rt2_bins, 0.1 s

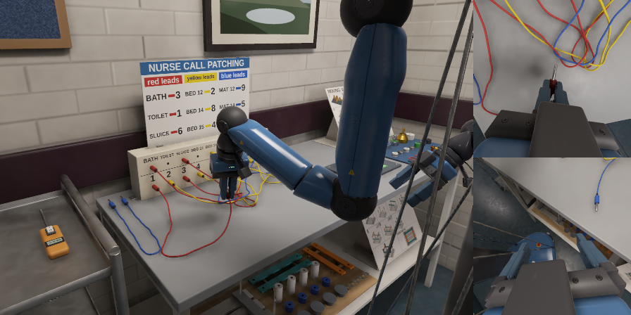R 284 33 882, -6 68 -73, 100 9 0, 94. L 246 503 862, 23 10 -97, 39 -92 0, 13. Base. Camera -560 358 1269, 93 14 -35, 15 -99 0

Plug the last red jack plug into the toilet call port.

0 128 128 128 128 128 128 0 137 145 136 128 128 140 255 128 128 128
